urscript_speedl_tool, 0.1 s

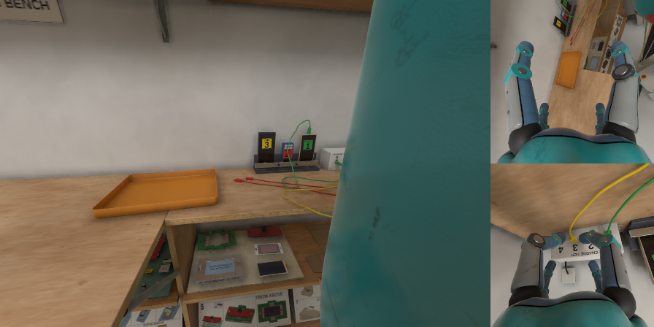R 480 191 590, 3 80 59, -60 -46 65, 60, tips 0 -23 123, 22 0 123, 0 50 123, -50 0 123. L -246 -161 17, 39 55 74, 85 9 -52, 126, tips 0 73 123, 73 0 123, 0 -73 123, -73 0 123. Base. Head -57 20. Camera 281, 0 34 94, 100 0 0

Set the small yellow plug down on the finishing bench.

speedl(in_tool([0.078, -0.084, -0.097, 0.37, -0.25, 0.61]), a=5) # right
rq_move(156) # right
set_thumb([0.000, 0.000, 0.000]) # right
set_index([0.000, 0.000, 0.000]) # right
set_middle([0.000, -0.032, -0.002]) # right
set_ring([0.032, 0.000, -0.002]) # right
speedl(in_tool([0.000, 0.000, 0.000, 0.00, 0.00, 0.00]), a=5) # left
rq_move(0) # left
set_thumb([0.000, 0.000, 0.000]) # left
set_index([0.000, 0.000, 0.000]) # left
set_middle([0.000, 0.000, 0.000]) # left
set_ring([0.000, 0.000, 0.000]) # left
set_base([0.000, 0.000, 0.00])
set_head([0.00, 0.00])
